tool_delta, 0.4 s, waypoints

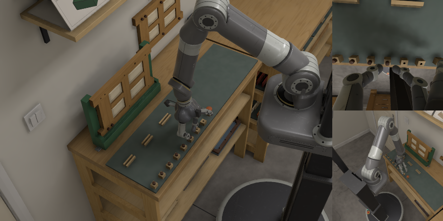R 35 1437 1153, 12 99 -8, 56 0 83, 24, tips 0 -25 176, 30 125 157, 0 22 178, -30 124 157. Base. Camera 1505, -4 75 66, 100 5 0

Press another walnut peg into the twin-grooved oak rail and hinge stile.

R504500523500500500499t500500500i500499500m500500500r500500501 B500500500
